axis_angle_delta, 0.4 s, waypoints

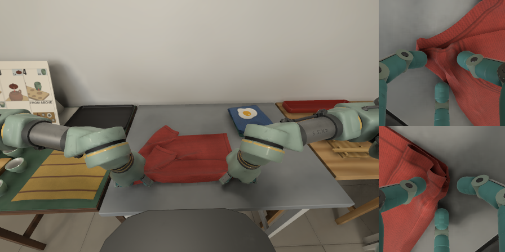R 376 -156 27, 27 0 -96, -96 0 -27, 41, tips 0 -28 147, 24 14 146, -25 14 146. L 375 156 27, 27 0 -96, 96 0 27, 40, tips 0 28 147, 24 -14 147, -24 -14 147. Base. Camera 109 -2 486, 75 -2 -67, -3 -100 0

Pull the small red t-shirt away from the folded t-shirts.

right position: -1.0 0.0 0.8; rotation: 0.02 1.00 0.00 3.4; gripper: 5.1; thumb: 0.0 -0.5 0.0; index: 0.5 0.3 0.0; middle: -0.4 0.3 0.0
left position: -0.8 0.0 0.8; rotation: 0.02 1.00 0.00 3.3; gripper: 5.1; thumb: 0.0 0.6 0.0; index: 0.5 -0.4 0.0; middle: -0.5 -0.2 0.0
base: 0.0 0.0 0.0
